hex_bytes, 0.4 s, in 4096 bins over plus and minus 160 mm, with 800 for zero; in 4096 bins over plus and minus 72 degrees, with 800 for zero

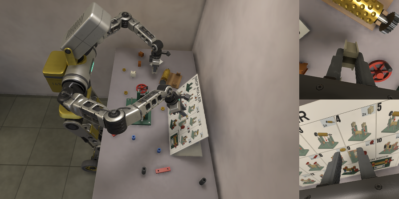R 243 931 613, 60 80 -3, -5 0 -100, 29. L 101 1067 1065, 0 100 0, -4 0 -100, 22. Base. Camera 1166, 5 80 59, 100 -6 0

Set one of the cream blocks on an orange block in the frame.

800800800800800800BCE722B374F18048037E5E37800800800
